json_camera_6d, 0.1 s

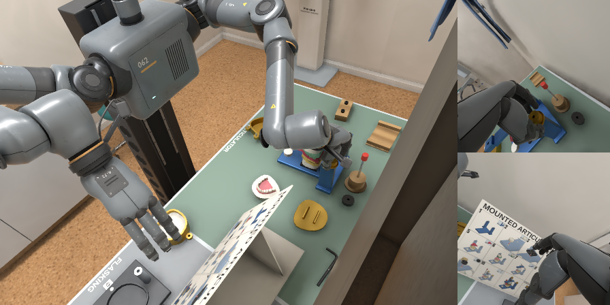R -139 118 536, 13 65 75, 68 49 -54, 96, tips 17 -13 122, 29 106 123, 6 107 125, -18 107 121. L 268 18 775, 14 62 77, -69 62 -37, 32, tips 17 -22 123, 26 -71 125, 6 -71 125, -13 -40 67. Base. Camera 766, -14 -65 -75
{"right": {"position": [-0.139, 0.118, 0.536], "rotation": [0.718, -0.583, 0.379, 0.683, 0.489, -0.542], "gripper": 0.096, "thumb": [0.017, -0.013, 0.122], "index": [0.029, 0.106, 0.123], "middle": [0.006, 0.107, 0.125], "ring": [-0.018, 0.107, 0.121]}, "left": {"position": [0.268, 0.018, 0.775], "rotation": [0.709, 0.483, -0.513, -0.691, 0.619, -0.372], "gripper": 0.032, "thumb": [0.017, -0.022, 0.123], "index": [0.026, -0.071, 0.125], "middle": [0.006, -0.071, 0.125], "ring": [-0.013, -0.040, 0.067]}, "base": [0.000, 0.000, 0.000]}

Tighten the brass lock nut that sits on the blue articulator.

{"right": {"position": [-0.139, 0.117, 0.535], "rotation": [0.718, -0.585, 0.378, 0.683, 0.487, -0.544], "gripper": 0.096, "thumb": [0.017, -0.013, 0.122], "index": [0.029, 0.106, 0.124], "middle": [0.006, 0.107, 0.125], "ring": [-0.018, 0.107, 0.121]}, "left": {"position": [0.267, 0.017, 0.773], "rotation": [0.869, 0.306, -0.388, -0.478, 0.722, -0.501], "gripper": 0.032, "thumb": [0.017, -0.023, 0.123], "index": [0.026, -0.071, 0.125], "middle": [0.006, -0.071, 0.125], "ring": [-0.013, -0.040, 0.066]}, "base": [0.000, 0.000, 0.000]}
